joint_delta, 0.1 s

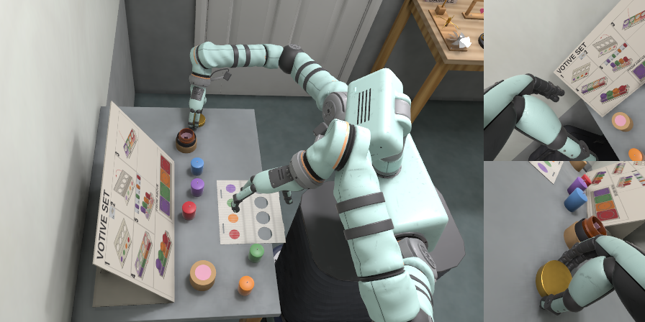R joints 27 77 -1 93 135 -93 -30, 498 -402 813, 0 0 -100, 38 93 0, 45, tips 13 9 105, 20 67 106, 5 66 106. L joints 150 71 -73 107 149 -126 115, 434 129 1194, 0 0 -100, -100 0 0, 81, tips 13 10 103, 18 -89 104, 3 -90 105. Torso joints 124. Camera 610 512 1881, -18 -56 -81, -98 14 12

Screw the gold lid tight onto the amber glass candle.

R501502500500502499501485t501514498i499497499m500495498
